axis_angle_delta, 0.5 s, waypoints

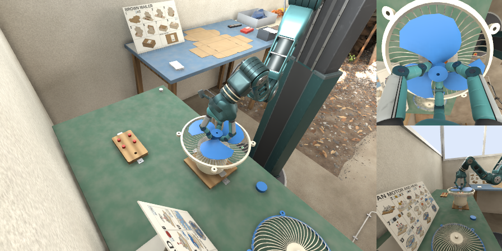R 466 183 965, 0 0 -100, -99 14 0, 32, tips 0 -27 152, 20 11 152, -21 12 152. Base. Camera 774 595 1479, -31 -65 -69, -92 38 5

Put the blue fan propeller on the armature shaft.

position: 0.0 0.0 -2.0; rotation: 0.43 -0.90 0.02 0.5; gripper: 1.8; thumb: 0.0 1.1 -0.4; index: -1.1 -1.0 -0.6; middle: 1.1 -0.9 -0.6
base: 0.0 0.0 0.0
